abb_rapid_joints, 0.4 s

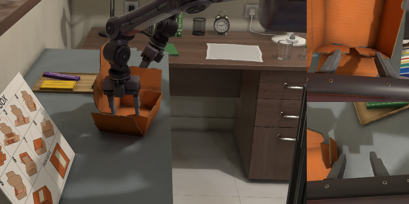R joints 69 46 -98 98 -42 -33 139, 546 -159 100, 47 10 -88, -14 -97 -18, 48. L joints 86 21 -121 61 -58 22 39, 554 165 84, -11 -13 -99, -99 10 10, 69. Torso joints 833. Base. Camera 349 1621 739, 7 -92 -39, -100 -9 2
T_ROB_R: MoveAbsJ [69.2,46.0,-97.9,97.9,-42.3,-32.7,138.8], vmax, fine, tool0;
T_ROB_R: g_MoveTo 48.3;
T_ROB_L: MoveAbsJ [86.0,21.3,-121.4,61.1,-58.1,21.6,39.1], vmax, fine, tool0;
T_ROB_L: g_MoveTo 69.3;
Set_torso [832.9];
Set_base [0.0,0.0,0.0];

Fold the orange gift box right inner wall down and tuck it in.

T_ROB_R: MoveAbsJ [68.5,40.1,-93.8,96.5,-44.5,-32.9,143.0], vmax, fine, tool0;
T_ROB_L: MoveAbsJ [84.2,21.3,-122.0,61.0,-56.6,20.3,39.1], vmax, fine, tool0;
T_ROB_L: g_MoveTo 70.6;
Set_torso [831.5];
